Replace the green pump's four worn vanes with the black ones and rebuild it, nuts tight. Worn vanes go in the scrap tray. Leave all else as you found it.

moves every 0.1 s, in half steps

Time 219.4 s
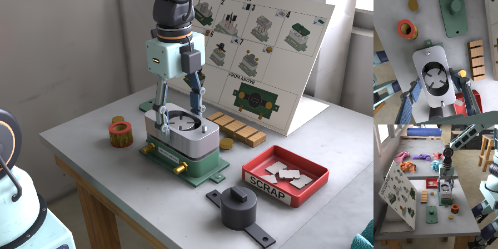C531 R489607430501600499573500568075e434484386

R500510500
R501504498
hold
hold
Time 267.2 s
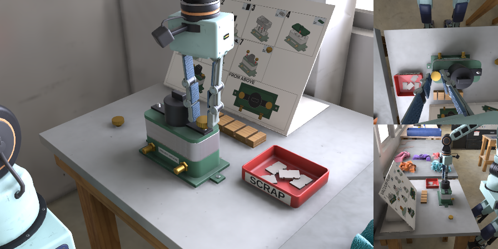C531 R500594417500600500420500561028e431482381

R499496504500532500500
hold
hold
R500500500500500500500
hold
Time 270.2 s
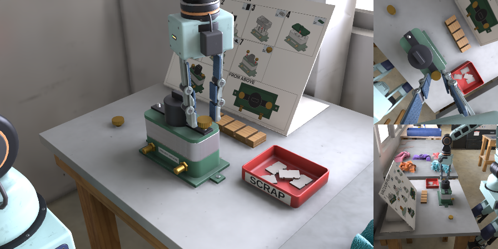C531 R500594418500600500587500549034e434482377

R500502500500386500500
R500500500500386500500
R500500500500384500500
R500500500500386500500
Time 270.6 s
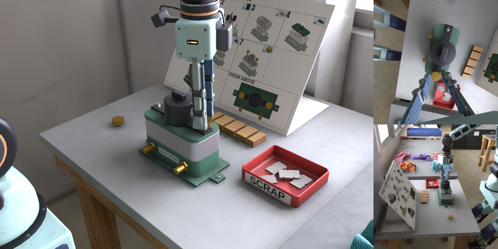C531 R500594418500600500519500598034e434482376

R500500500500394500500
R500500500500430500500
R500500500500468500500
R500500500500486500500
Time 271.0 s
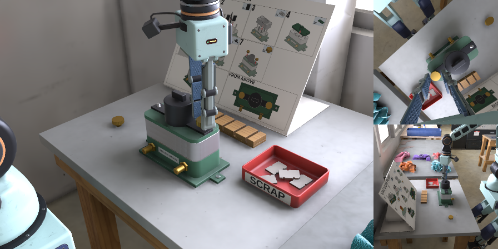C531 R500594418500600500465500594034e435482376

R500500500500488500500
R500500500500490500500
R500500500500490500500
R500502500499488502500e512500489
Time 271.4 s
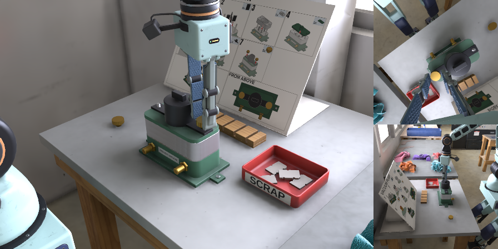C531 R500594418500600500457500590034e435482376

R498504499499488502500e519502479
R501500498500492500487e516502475
R500498500501514498500e508500484
R501498503501540498500
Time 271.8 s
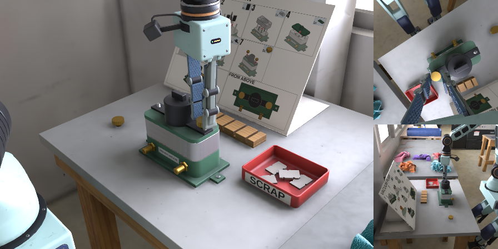C531 R500594418500600500457501590029e438482372

R499500502500570500500
R499500502502596501500
R500500500500608500500
R500500500500612500490
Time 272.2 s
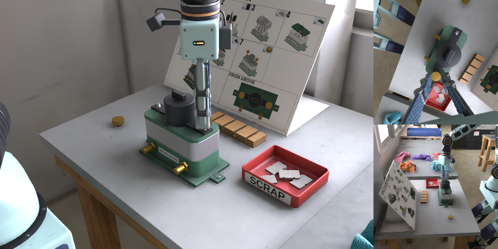C531 R500594418500600500521500598028e438482372

R500500500500610500500
R500500500500608500500
R500500500500608500500
R498500499500608500500
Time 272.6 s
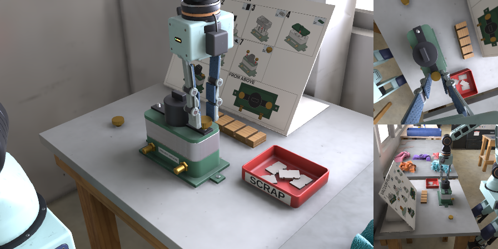C531 R500594418500600500586500551028e437482373

R498500499500610500500
R498500499499610502500
R498500499499610502500
R498500499500608500500
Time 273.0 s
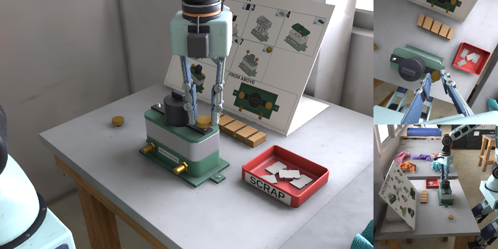C531 R500594418500600500595500470028e437482373

R497500498500608500500
R497500498499610502500
R496500499499610502500
R496500499499608502500
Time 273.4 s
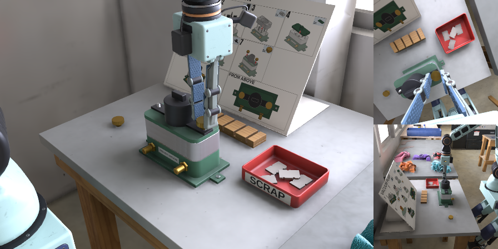C531 R501594418500600500543500410028e436482374

R496500499499610502500
R496500499499610502500
R494500501499608502500
R494500501499608502500
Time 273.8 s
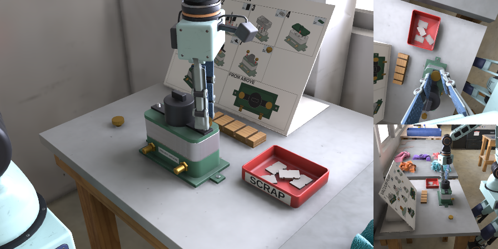C531 R501594418501600500462500408028e436482374

R496500502499608502500
R496500502499610502500
R496500502500610500500
R496500502502608501500
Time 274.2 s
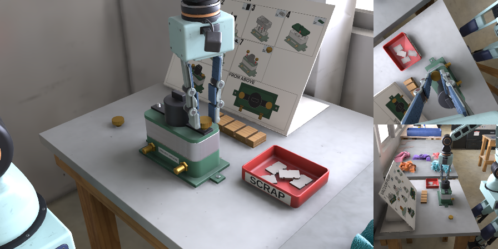C531 R500594417501600500406501466028e435482375

R498500503502588501500
R498500503500562500500
R498500503499534502500
hold
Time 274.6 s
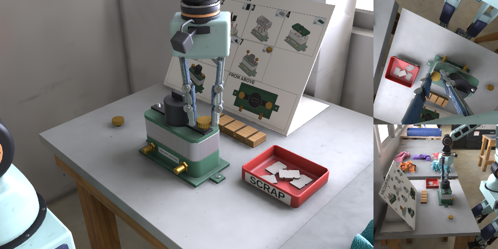C531 R500594417500600500401500515028e435482375

hold
R498500503502478501510
R499500502502452501507
R498500503502422501500
